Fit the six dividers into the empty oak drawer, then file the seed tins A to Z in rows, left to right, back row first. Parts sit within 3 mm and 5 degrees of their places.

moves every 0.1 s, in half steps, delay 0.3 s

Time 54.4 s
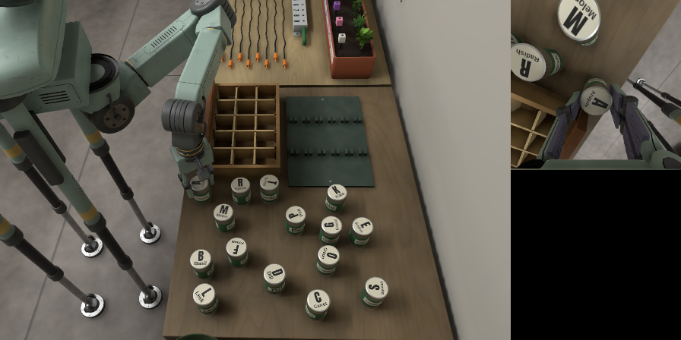C554 R458713394500600500411499454046e468652484

R516416535500464500500
R531446561500438500500e435480554
R541474583502414501500
R548494596502402501500
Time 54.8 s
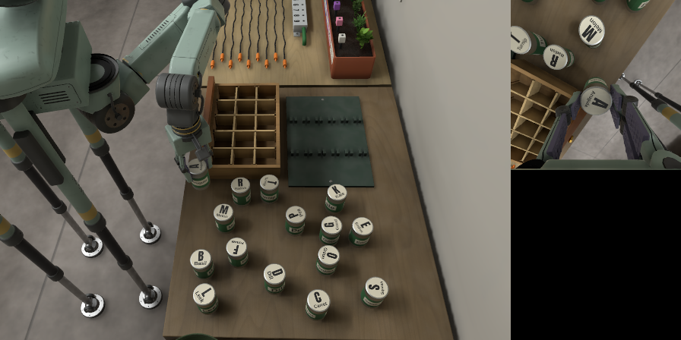C554 R459696396500600499416500446046e464646486

R550500600502398501500
R552500603503394499500e404492552
R552500603503394499500e425512544
R552500601503396499500e434510533
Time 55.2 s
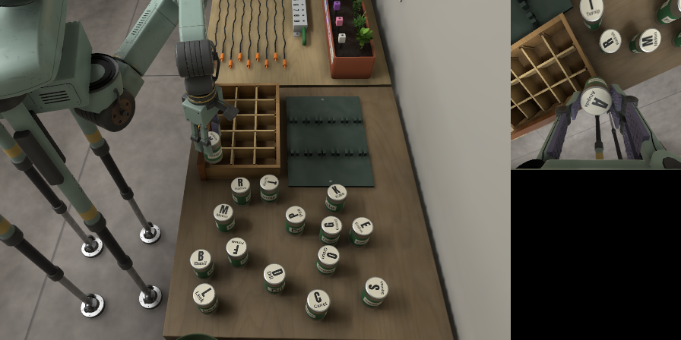C554 R467690414500600500461500408046e447642498

R551500598501396498500e431492522
R553498602501394498500e440496518
R551498602501394498500e459506515
R552502601503396499500e465496507
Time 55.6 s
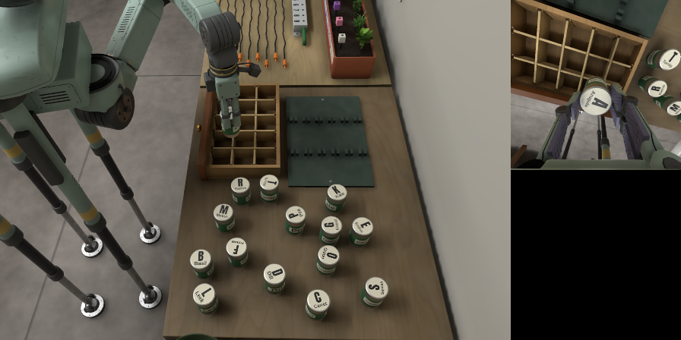C554 R478691435499600500536500407046e430643508

R552500601503394499500e471488501
R551500598503398499500e485504505
R552500601501396498500e492502502
R547502589500408500500e495490497
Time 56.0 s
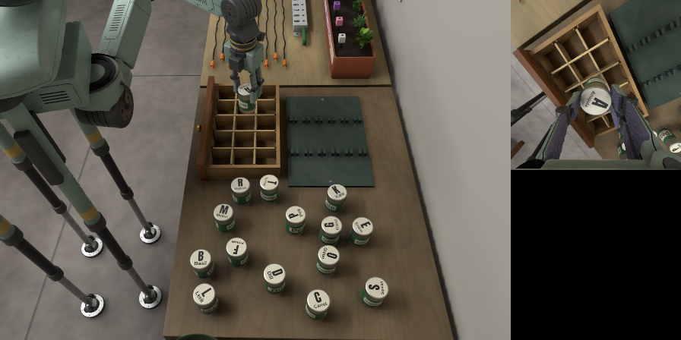C554 R489691456499600500590501457046e419643511

R539500575501422498500e497484493
R524504545503450499500
R513508524503474499500
R507508509501490498500
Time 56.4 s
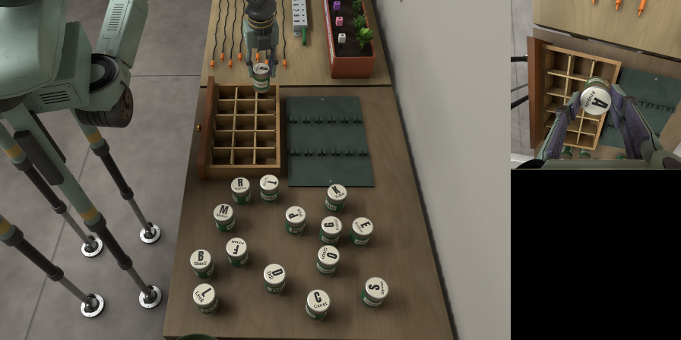C554 R498691476499600499597502526046e417642511

R502506501
R499504497
hold
hold
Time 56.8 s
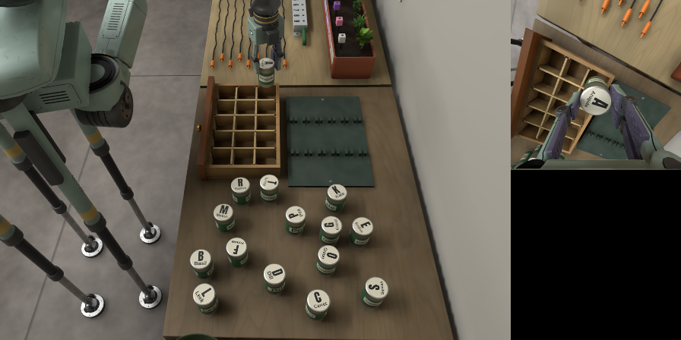C554 R501692481500600500590500543046e417641511

hold
R501504498
R501512498500502500500
R501528498
R498544499
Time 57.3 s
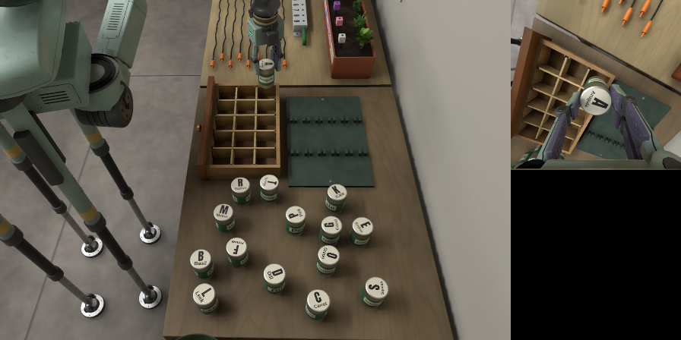C554 R501692480500600500590500543046e417641511

R498558499
R500564500
R500560500
R500552500
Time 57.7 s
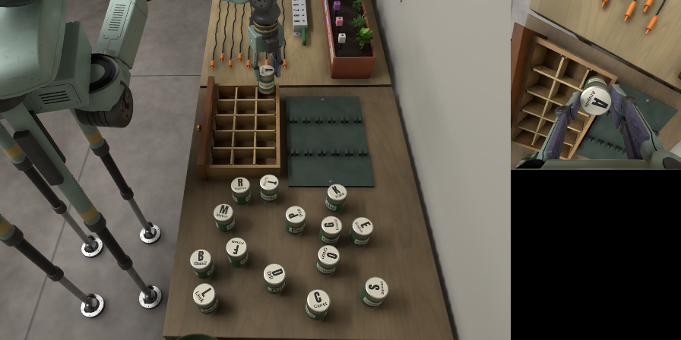C554 R501699480500600500591500542046e417643512

R500536500
R500520500
hold
hold
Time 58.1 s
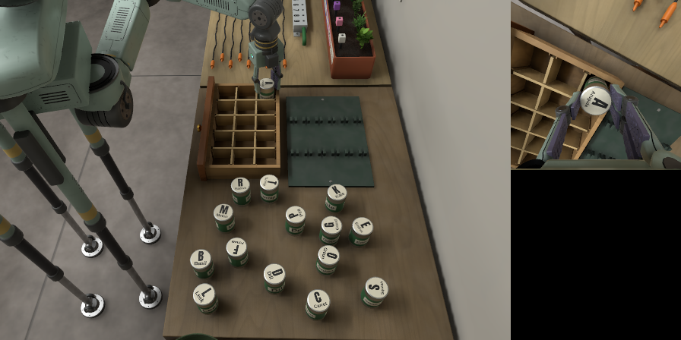C554 R501711480500600500591500542046e417648514

R500500500
hold
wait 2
R500500500500500500510
hold
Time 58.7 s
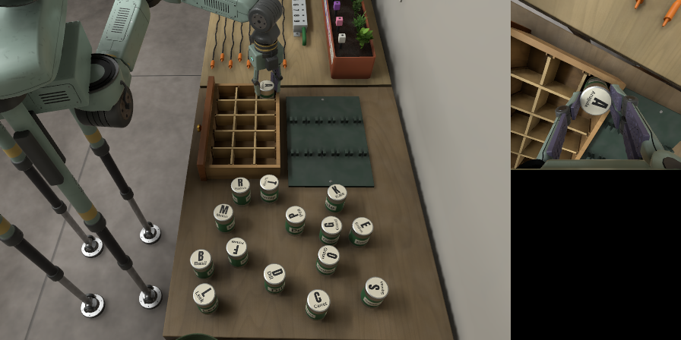C554 R501713480500600500591500542046e417649514

hold
hold
R500496500
R500490500
R499478497
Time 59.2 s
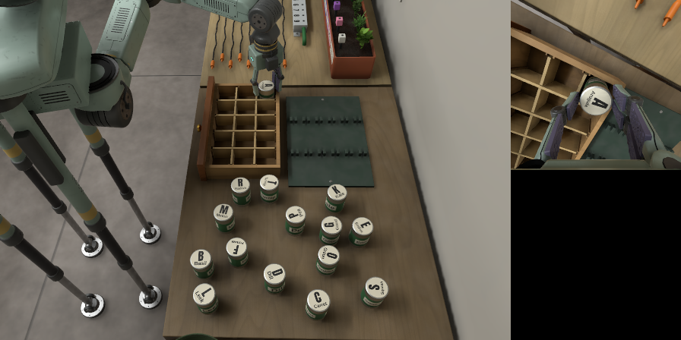C554 R501713480500600500591500542056e417649514

R498462492500502500500
R494456475500508500500
R484468444500518500500
R476486411500530500509e520506498
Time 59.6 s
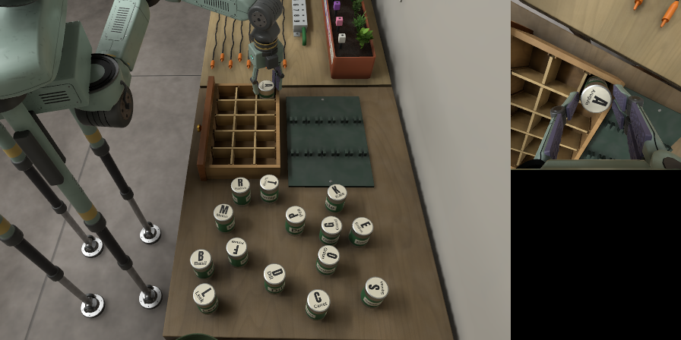C554 R501711480500600500591500542057e417648514

R468496386500538500500e534512497
R464500369500542500500e547502488
R461500363499544502500e560492478
R462500361499546502500
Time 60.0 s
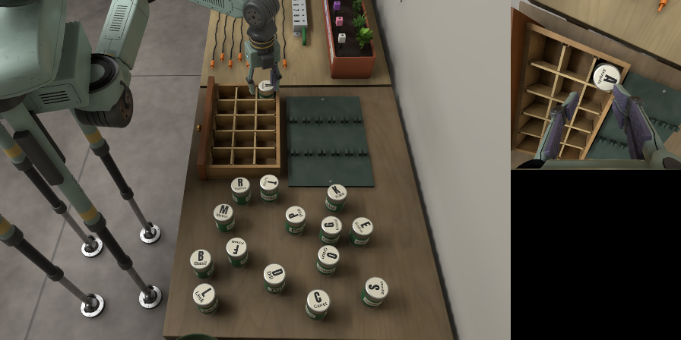C554 R498704469500600501595500531057e419645512

R463500364499544502500e581496467
R462500361497546501500e600522462
R461500363497544501500e607522450
R463502364497544501500e604502431
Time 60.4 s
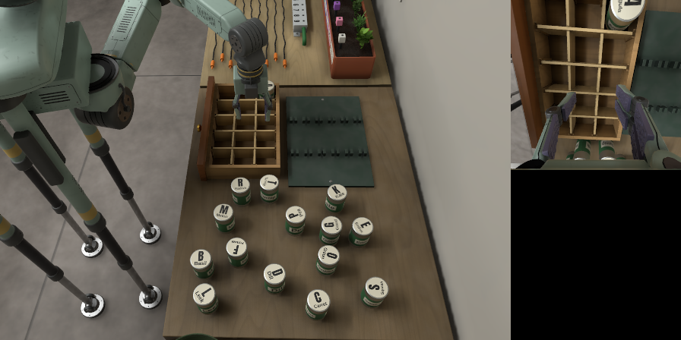C554 R490704442500600501600500500065e430644508

R463500364497544501500e598486414
R463500364499544502500e598490402
R463500364500544500500e608518390
R463502364498544499500e599524380
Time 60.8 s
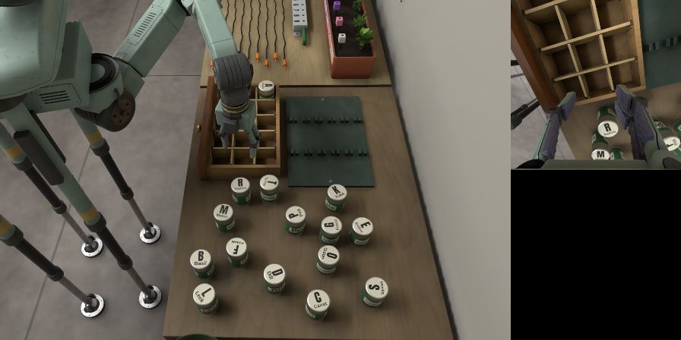C554 R482704413500600501595500468065e451646497

R462500361497544501500e581508369
R464500362497544501500e561494362
R462500361497546501500e548496357
R465500367498542499500e535500363
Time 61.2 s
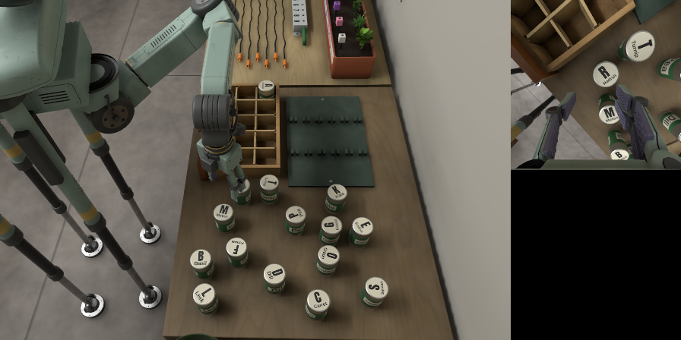C554 R474704385500600501580500440065e472647474

R469502384498536499500
R477504410498528499500
R487510443497520501500
R495514474
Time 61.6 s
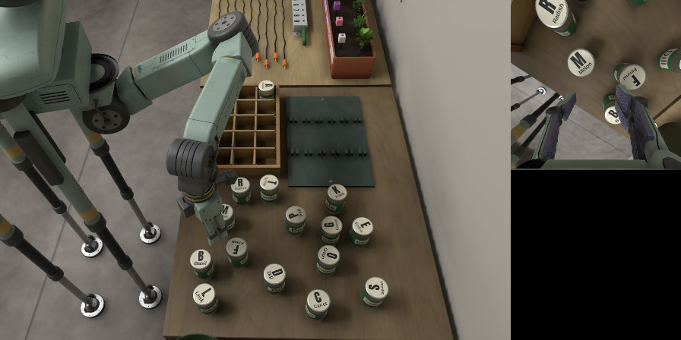C554 R466704356500600501557501418065e483646445

R501512491498502499500
R501508498
hold
hold
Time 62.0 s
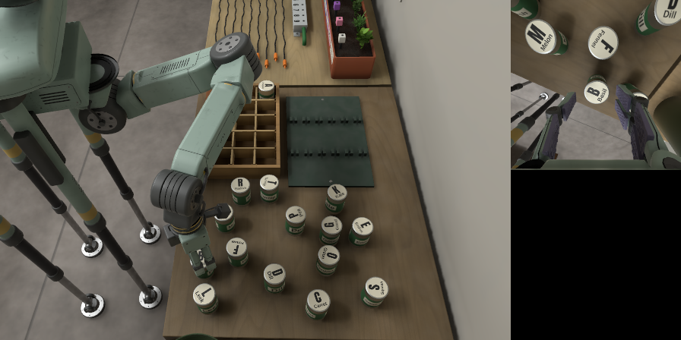C554 R463706343500600500544500410065e485647431

hold
hold
R502502501
R502506501499500502500
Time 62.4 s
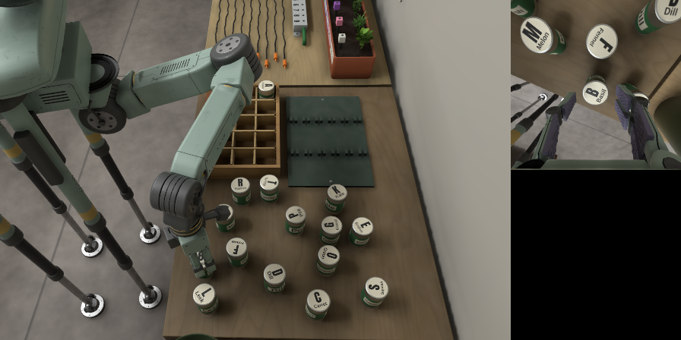C554 R463707343501600500544500410066e485647430

R502516501
R500526500
R500530500
R500530500500500500478
R500522500
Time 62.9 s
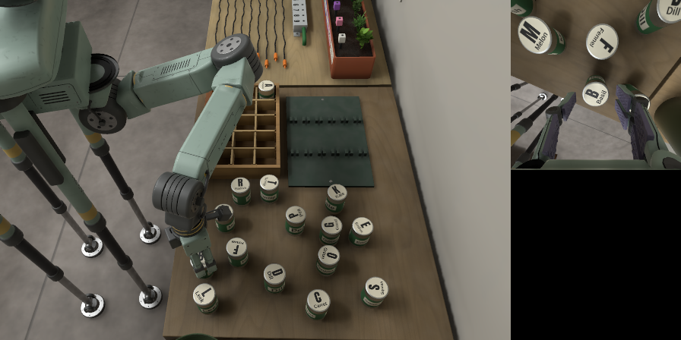C554 R463708343500600500544500410065e485648431

R500512500
hold
hold
hold
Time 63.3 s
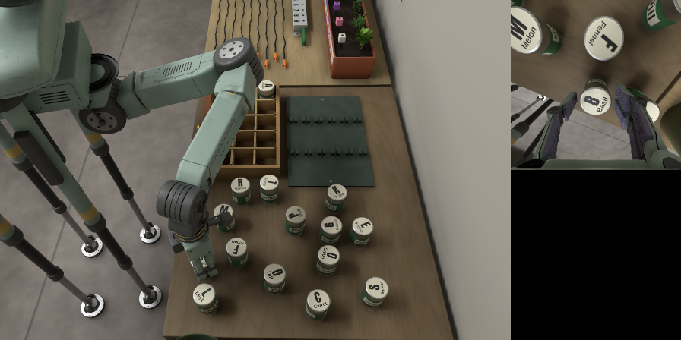C554 R463714343500600500544500410060e486651431

hold
R500500500500500500496
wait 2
R500490500
R500474500
R500442500
R501412503e489470503
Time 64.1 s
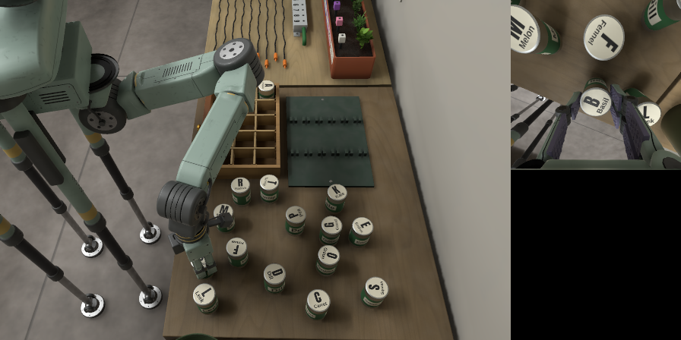C554 R463714343500600500544500410046e486651431

R504402516500506500500
R511414537502514501500
R522444569502526501500
R532470598500538500500
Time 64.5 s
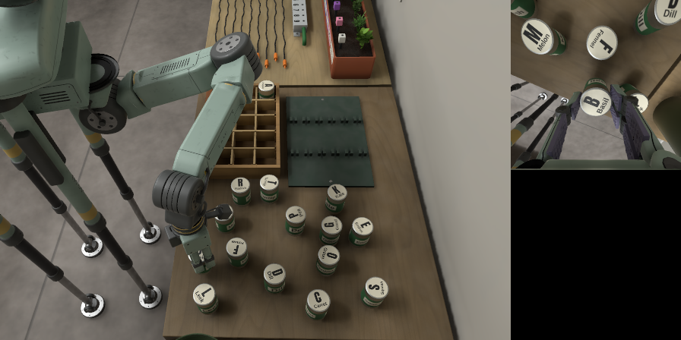C554 R463703343500600499544499410046e485646431

R538492620500544500500e495540614
R540500629503548499500e487546620
R540502631503550499500e465526626
R541502634503552499500e444508632
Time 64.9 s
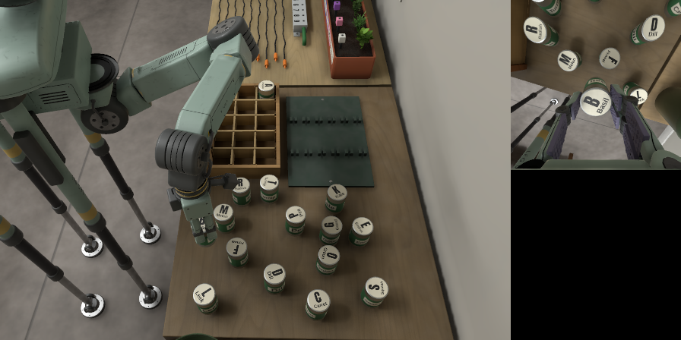C554 R466691353499600499531500405046e483645444

R540500631503550499500e430500628
R540502631503550499500e418498621
R540502631502550501500e409496609
R540500631502550501500e404494599
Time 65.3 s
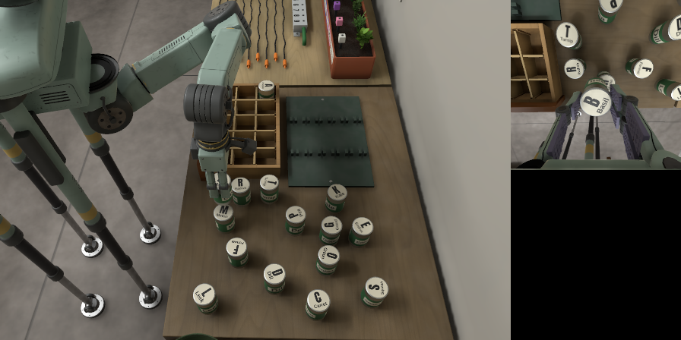C554 R475690383500600499493499400046e476651471

R540500631501550498500e406502584
R541500630501550498500e409504571
R542502632501552498500e409500560
R540500629503550499500e417494546
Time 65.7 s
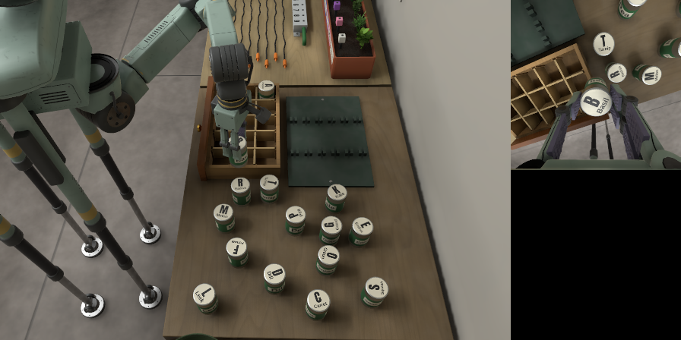C554 R484690411499600500458499409046e458651494

R540500631503550499500e426502538
R541500627502548501500e433492527
R537500613501544498500e449498519
R530500595501536498500e462496512
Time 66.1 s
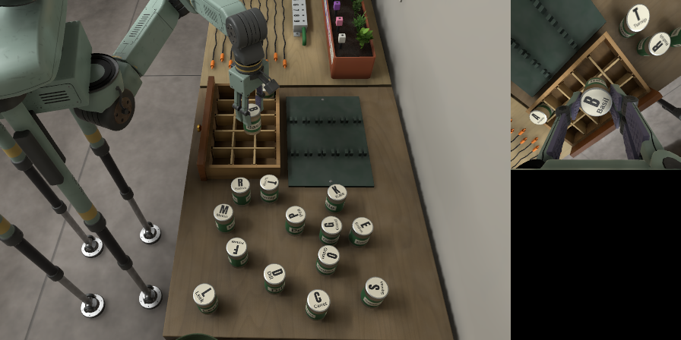C554 R492690437500600500429500430046e439652507

R519506558503524499500e478492506
R510510529503512499500e486486501
R505510508e494492499
R501506503
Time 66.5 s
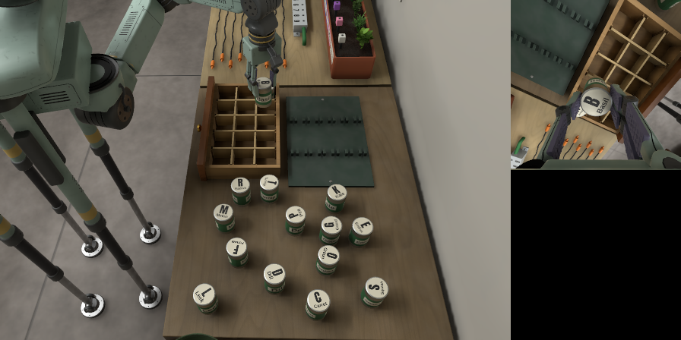C554 R499690461500600499411500455046e428652512

R500502500
hold
hold
R501504498
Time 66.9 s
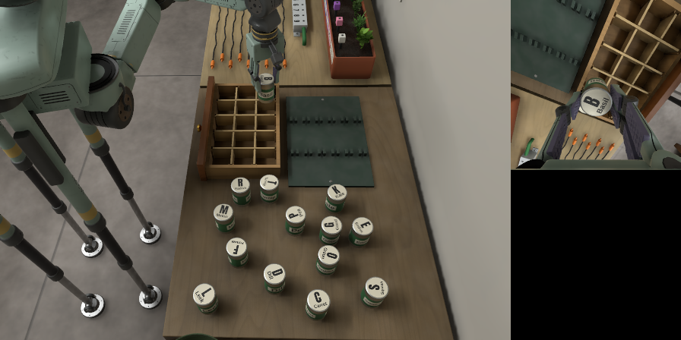C554 R501692465500600500408500460046e426650512

R501512498499502502500
R501528498
R501546498
R501560498
R500564500
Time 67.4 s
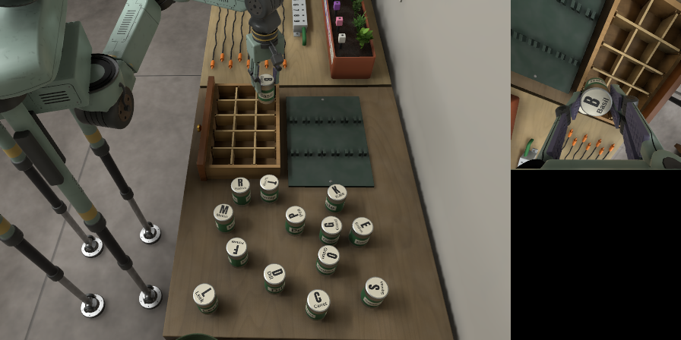C554 R501693465500600500408500460046e426651512

R500560500
R500552500
R500536500
R500520500
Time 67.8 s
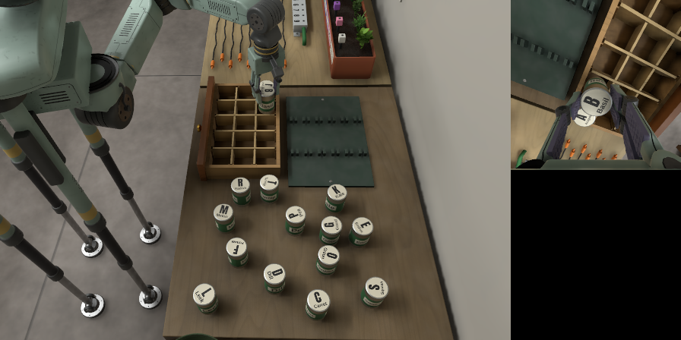C554 R501705464500600500408500461046e426656514

hold
hold
R500500500
hold
